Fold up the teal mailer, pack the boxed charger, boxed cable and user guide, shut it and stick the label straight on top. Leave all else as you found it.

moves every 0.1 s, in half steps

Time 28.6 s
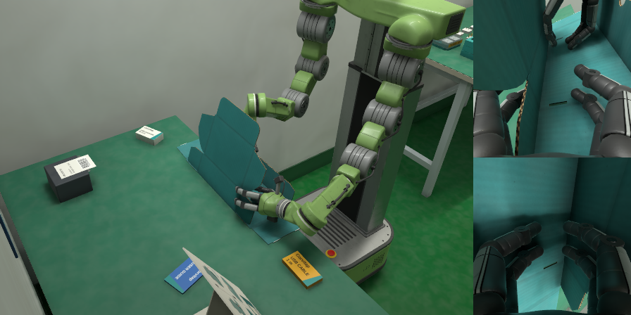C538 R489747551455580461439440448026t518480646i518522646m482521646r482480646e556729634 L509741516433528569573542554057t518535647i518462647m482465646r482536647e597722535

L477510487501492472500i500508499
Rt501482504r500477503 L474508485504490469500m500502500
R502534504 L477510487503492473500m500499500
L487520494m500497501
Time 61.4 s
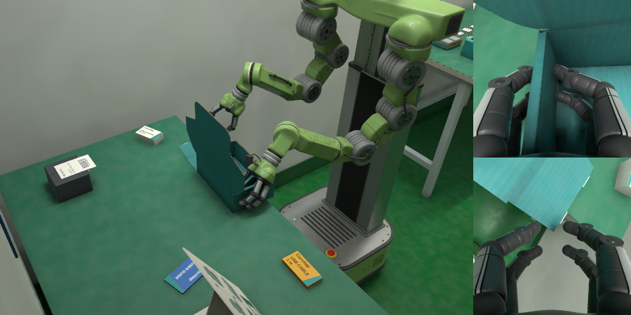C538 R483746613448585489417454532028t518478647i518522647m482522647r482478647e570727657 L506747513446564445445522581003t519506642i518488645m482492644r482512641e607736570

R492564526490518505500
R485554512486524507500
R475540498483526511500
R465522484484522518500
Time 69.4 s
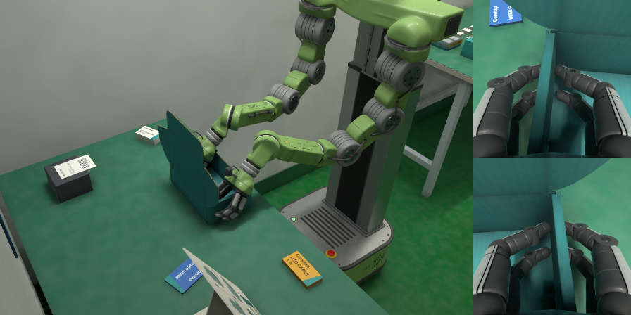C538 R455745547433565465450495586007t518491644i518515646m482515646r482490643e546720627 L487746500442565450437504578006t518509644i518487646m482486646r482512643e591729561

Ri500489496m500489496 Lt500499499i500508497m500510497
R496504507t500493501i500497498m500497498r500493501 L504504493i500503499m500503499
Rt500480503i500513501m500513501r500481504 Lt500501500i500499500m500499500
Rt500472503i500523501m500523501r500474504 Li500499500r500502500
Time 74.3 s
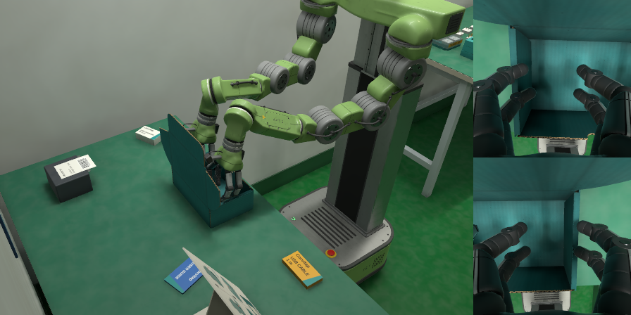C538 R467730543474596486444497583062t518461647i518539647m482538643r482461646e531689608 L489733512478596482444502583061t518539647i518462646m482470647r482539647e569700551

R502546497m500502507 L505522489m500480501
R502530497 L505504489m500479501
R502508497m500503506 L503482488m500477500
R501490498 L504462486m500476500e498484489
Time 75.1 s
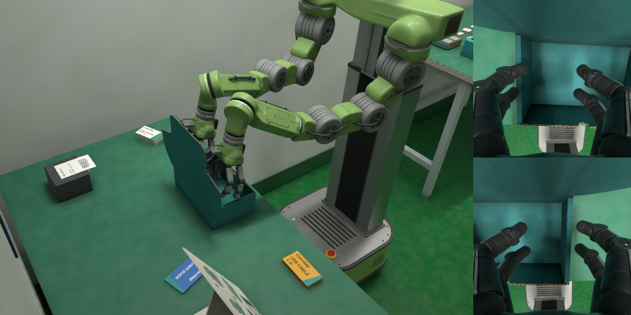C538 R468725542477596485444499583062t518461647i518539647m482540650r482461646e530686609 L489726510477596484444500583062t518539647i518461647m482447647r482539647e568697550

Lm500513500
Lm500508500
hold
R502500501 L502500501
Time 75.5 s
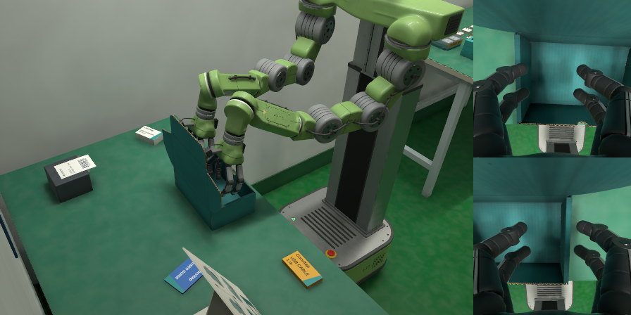C538 R468725542477596484444500583062t518461647i518539647m482539647r482461646e530686609 L489726510477596484444500583062t518539647i518461647m482460647r482539647e568696550

L501500503
hold
R502500501
hold
hold
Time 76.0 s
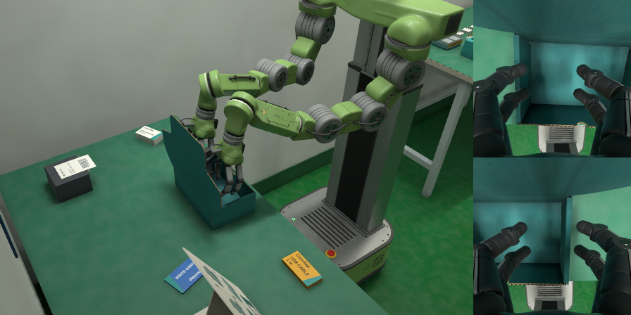C538 R468725542477596484444500583062t518461647i518539647m482539647r482461646e530686609 L489726510477596484444500583062t518539647i518461647m482461647r482539647e568696550

R512510493500502500500
R519522486500504500500e505516489 Le498496499
R516532487
R507536493
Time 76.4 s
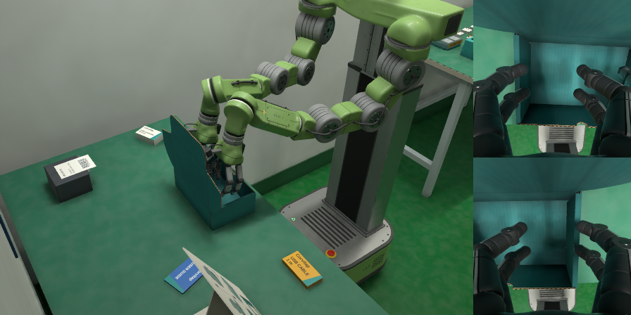C538 R470729540477596485445500584062t518461647i518539647m482540646r482461646e531689608 L489726510477596484444500583062t518539647i518461647m482461647r482539647e568696550

R506546499
R504560501
R502562501m500496503
Rm500496505
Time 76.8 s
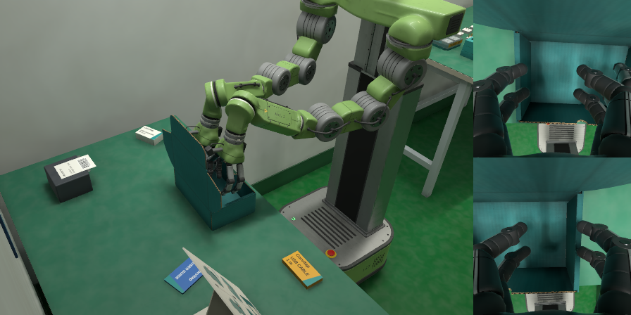C538 R470730540474596487445496584062t518461647i518539647m482542642r482461646e532689606 L490725511477596484444500583062t518539647i518461647m482461647r482539647e568696550

Rm500495506
Rm500495507
Rm500495508
R503552502m500494508
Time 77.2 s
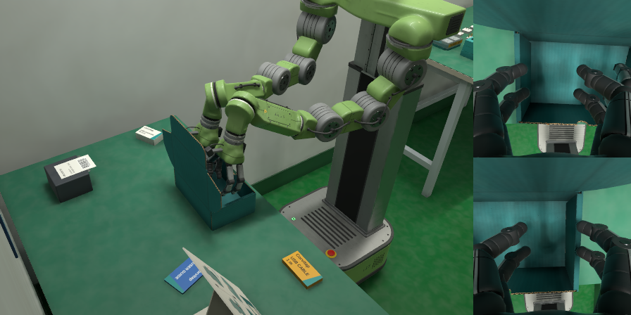C538 R470730540474596488445495584062t518461647i518539647m482541643r482461646e532688606 L490725511477596484444500583062t518539647i518461647m482461647r482539647e568696550

R503534502
R503512502m500494506
R502492501m500493505
R502476501m500493503
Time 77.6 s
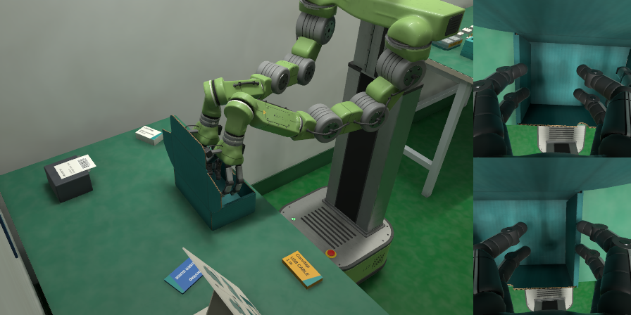C538 R470729540476596488445496584062t518461647i518539647m482540650r482461646e532687606 L489726510477596484444500583062t518539647i518461647m482461647r482539647e568696550

R502474501
Rm500498498
Rm500503496
Rm500504496
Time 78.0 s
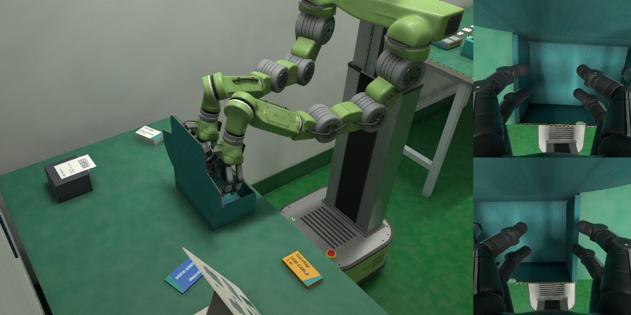C538 R470725539477596485445500584062t518461647i518539647m482535649r482461646e531686607 L489726510477596484444500583062t518539647i518461647m482461647r482539647e568696550

L502500501
hold
R502506501
R504520498m500501500
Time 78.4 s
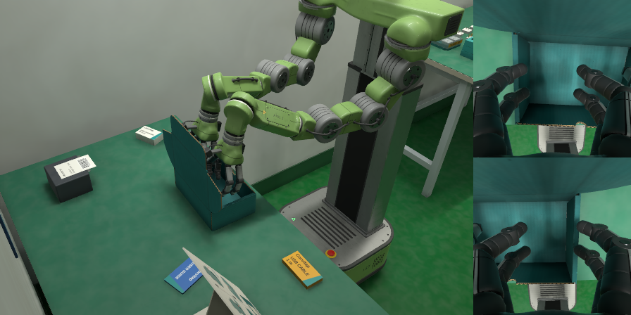C538 R470726539477596485445500584062t518461647i518539647m482538647r482461646e531686607 L489726510477596484444500583062t518539647i518461647m482461647r482539647e568696550

R506532499
R503534499
R503542502
R503554502
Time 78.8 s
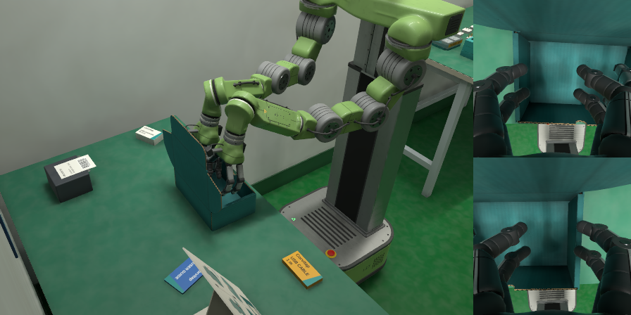C538 R470729539476596485445499584062t518461647i518539647m482538645r482461646e532688607 L490725511477596484444500583062t518539647i518461647m482461647r482539647e568696550

R503556502
R504554501
R504552501497502493500m500502505
R503552502m500502506
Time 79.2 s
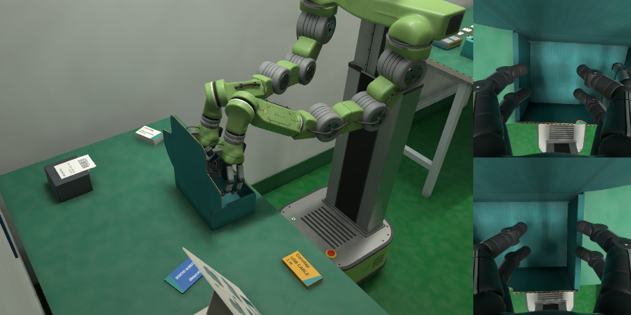C538 R470730539474596487445497584062t518461647i518539647m482539642r482461646e532688606 L490725511477596484444500583062t518539647i518461647m482461647r482539647e568696550

Rm500501507
Rm500502508
hold
R502536504t500494500i500506500m500509507r500495500 L510494488501502498500t500506500i500495500m500495500r500505500
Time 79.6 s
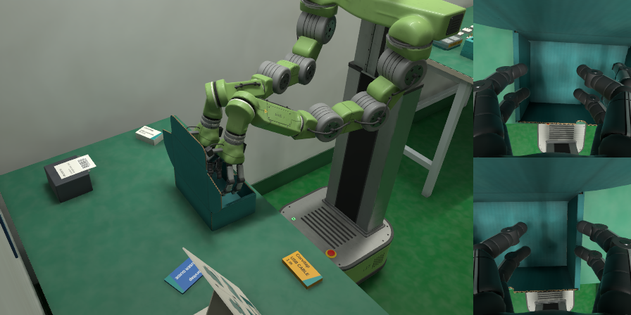C538 R470730539474596488446496584062t518461647i518539647m482539644r482461646e532687605 L490725511477596484444500583062t518539647i518461647m482461647r482539647e568696550

R503506507t500493500i500507500m500512506r500493500e497518512 L537480465503504495500t500507500i500493500m500493500r500507500
R500480522493500493500m500513504e495506518 L565472452503512492500t500506500m500494500e513490484
R495460544495500492500m500510501 L584476455499528490500
R493456572500486493500m500501498 L599482462498542489500
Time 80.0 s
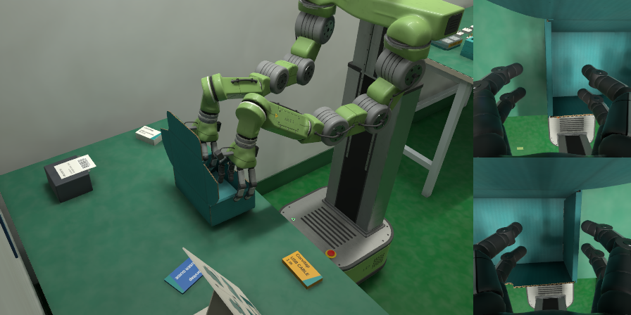C538 R469725542478597488445498584075t518454647i518545647m482551650r482454647e531686608 L501722502480597487453502588075t518545647i518454647m482455647r482546647e573696545

R494482604508456495500m500496497 L608488466496550488500
R490508622513434499500m500495497 L611496465497552486500
R486524627517426499500m500497498 L609502464495552485500
R483532628518424498500 L607508467495554485500
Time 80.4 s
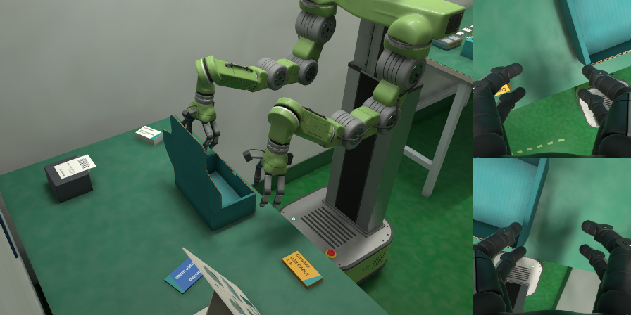C538 R468725566484598488416493554076t518454647i518546647m482547647r482454646e531692622 L525720494484598491489508599075t518546647i518454647m482454647r482546647e586697543

R484532631518422498500e495542559 L608518473498554484500
R486532632517422499500 L609528480500552486500
R486532632517424499500 L608538489500552488500
R486532632514424497500 L607546493502554489500
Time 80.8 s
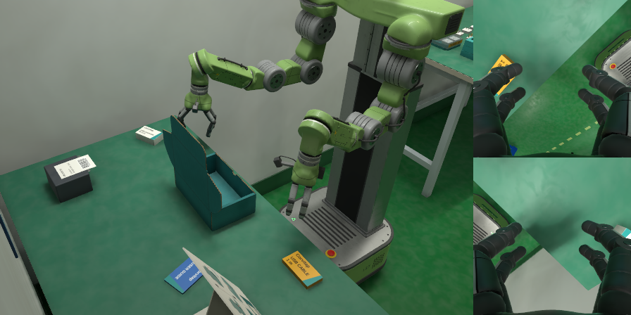C538 R464732594490599492401490499076t518454647i518546647m482546647r482454646e532701635 L547726490490599494529509595075t518546647i518454647m482454647r482546647e599699544

R486532632512422496500 L606550495502554489500
R485532629510422495500 L604550494502554489500
R485532629510422495500 L604550494502554489500
R485530629510424495500 L604550494502554489500
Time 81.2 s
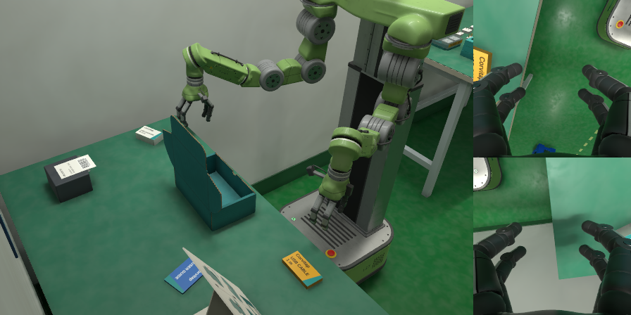C538 R461739621496600495418494444076t518454647i518546647m482546647r482454646e531706646 L570736488494600499565505576075t518546647i518454647m482454647r482546647e611705549

R487532630510424495500 L604550494500554488500
R491524602509440497500 L583540497501542491500
R497510548506470499500 L540520500501520496500
R500502512
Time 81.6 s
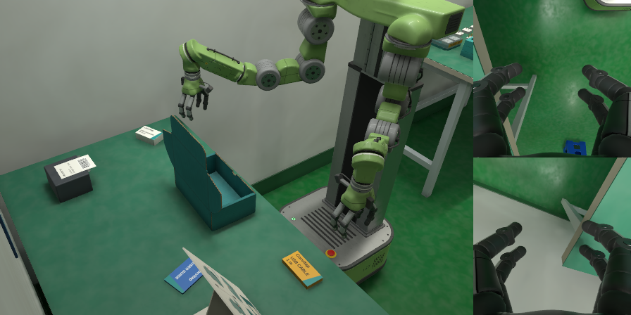C538 R459744641500600500448500415076t518454647i518546647m482546647r482454646e530709653 L586744488499600500584501555075t518546647i518454647m482454647r482546647e617710552

hold
hold
hold
R503498502 L503498502
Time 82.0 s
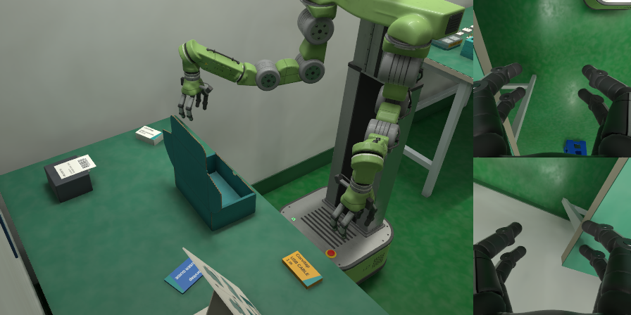C538 R459744641500600500448500415076t518454647i518546647m482546647r482454646e530709653 L586744487500600500584500555075t518546647i518454647m482454647r482546647e617710552

L506498502
R504498501 L504498501
hold
hold
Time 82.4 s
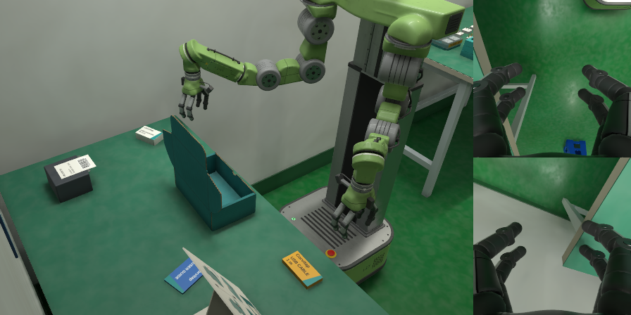C538 R459744641500600500447500415076t518454647i518546647m482546647r482454646e530709653 L586744487500600500584500555075t518546647i518454647m482454647r482546647e617709552

hold
R502494501 L502494501
R502482501e500480500 L502482501e498480499
R502466501e498464499 L502468501e500464500
R502452501e497454501 L502452501e498454499
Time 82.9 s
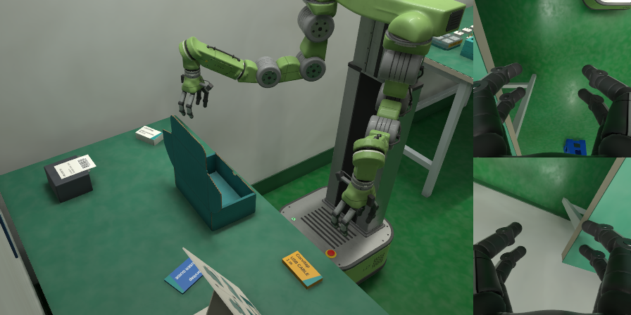C538 R459740641500600501448500415076t518454647i518546647m482546647r482454646e530705653 L586740487500600500584500555075t518546647i518454647m482454647r482546647e617705552

R502446501e497448501 L501446503e498448499
R502444501e497446501 L502444501e498446499
R502448501e497450501 L502450501e498450499
R502454501e498456499 L502454501e498456499
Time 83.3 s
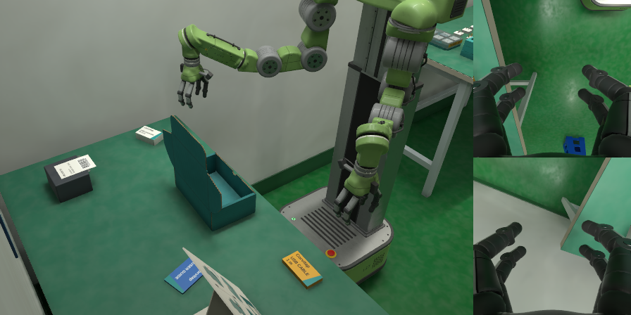C538 R459729641500600500447500415076t518454647i518546647m482546647r482454646e530694653 L586729487500600500584500555075t518546647i518454647m482454647r482546647e617694552

R502464501e498466499 L502464501e498464499
R502480501e500478500 L502480501e500478500
Re498492499 Le498494499
hold
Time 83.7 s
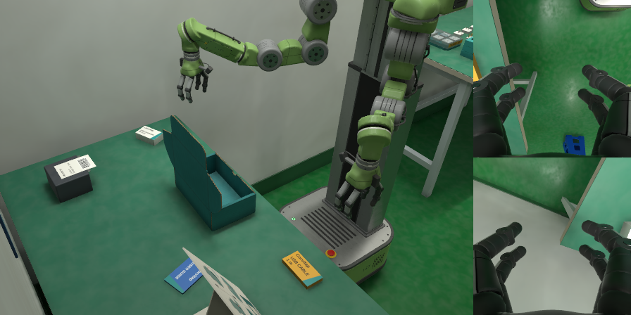C538 R459724641500600500447500415076t518454647i518546647m482546647r482454646e530689653 L586724488500600500584500555075t518546647i518454647m482454647r482546647e617689553

Re498500499 Le498500499
hold
hold
B503500500
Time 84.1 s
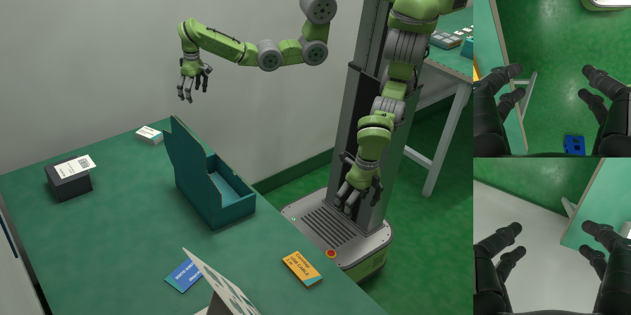C538 R459724641500600500447500415076t518454647i518546647m482546647r482454646e530689653 L586724487500600500584500555075t518546647i518454647m482454647r482546647e617689553

B511501500
B522503500
B532504499
B541505499
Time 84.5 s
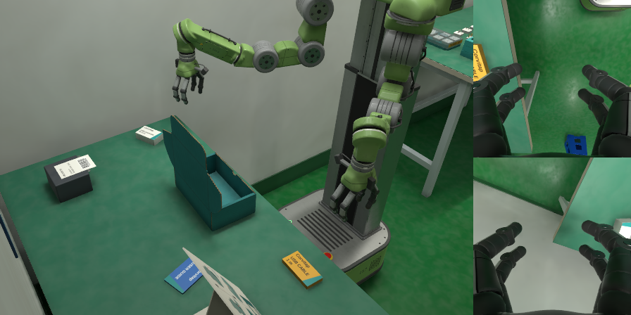C538 R454723637500600500447500415076t518454647i518546647m482546647r482454646e524689647 L580723483499600500584501555075t518546647i518454647m482454647r482546647e611689547

B547505500
B551506500
B552506499
B551506499
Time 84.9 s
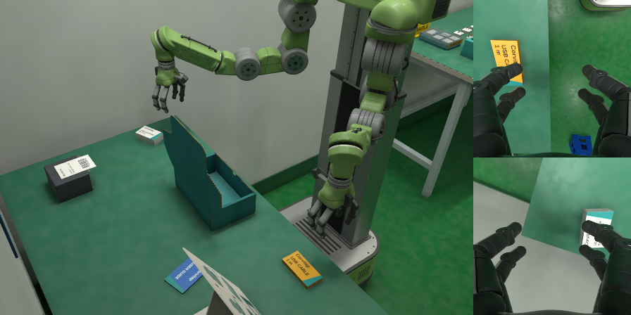C538 R436724622500600501447501415076t518454647i518546647m482546647r482454646e508689633 L563724468500600500584500554075t518546647i518454647m482454647r482546647e594689533

B547505499
B542505500
B534504500
B524503500
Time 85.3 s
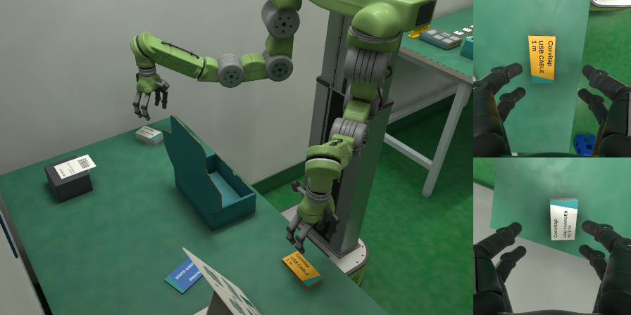C538 R422724610500600501447501415076t518454647i518546647m482546647r482454646e494689621 L549724455500600500584500554075t518546647i518454647m482454647r482546647e580689521

B513501499
hold
hold
hold
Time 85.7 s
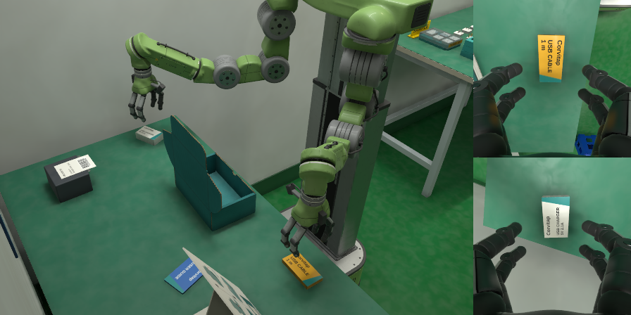C538 R420724609500600500447500415076t518454647i518546647m482546647r482454646e492689620 L547724454500600500584500554075t518546647i518454647m482454647r482546647e578689519

hold
hold
hold
hold
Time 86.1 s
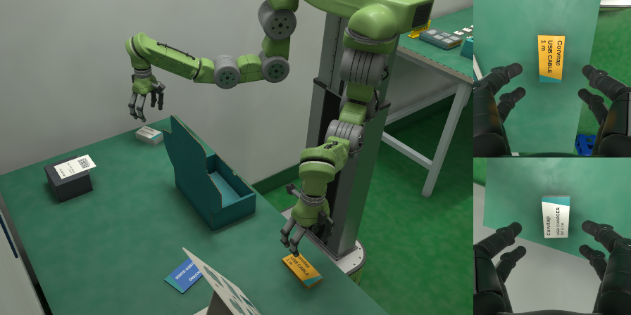C538 R420724608500600500447501415076t518454647i518546647m482546647r482454646e491689619 L546724454500600500584500554075t518546647i518454647m482454647r482546647e577689519

hold
hold
hold
R498534496e498498499 L502536497e500520500
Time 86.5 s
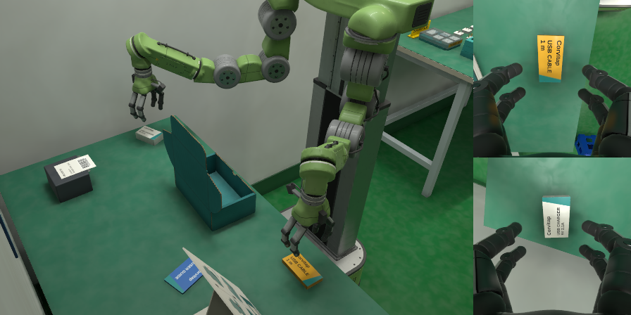C538 R420724609500600500447500415076t518454647i518546647m482546647r482454646e491689619 L546724454500600500584500554075t518546647i518454647m482454647r482546647e578689519

R494568491e506498499 L502572494e502536504
R494576494499498502500e508502498 L502580494e503536507
R497566498e509502501 L502570494e503532507
R500554500 L504560498
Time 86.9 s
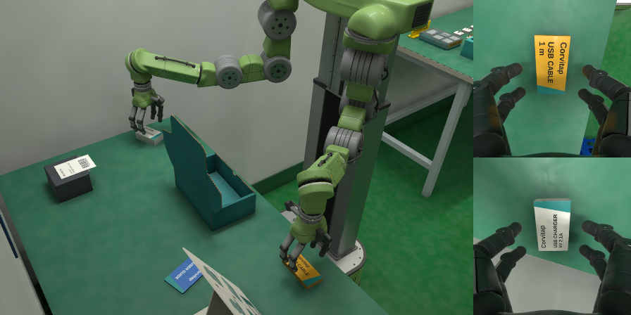C538 R419738607501600500448500415076t518454647i518546647m482546647r482454646e493689619 L546739452500600501584500554075t518546647i518454647m482454647r482546647e578696520

R502546501 L503550499
R502544501 L502544501
R502542501 L502540501
R502526501 L502524501
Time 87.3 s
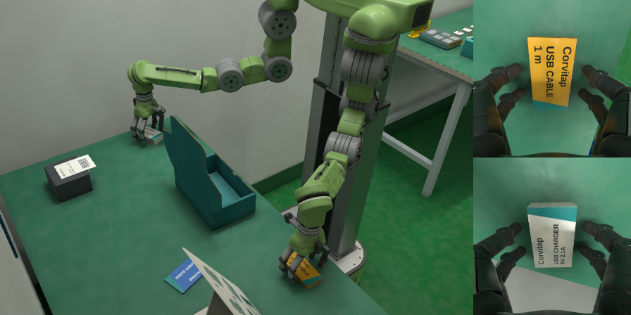C538 R419748607500600500448500415076t518454647i518546647m482546647r482454646e494693620 L547750452500600500584500554075t518546647i518454647m482454647r482546647e579701521

hold
hold
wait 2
Lr500499500
R501498498
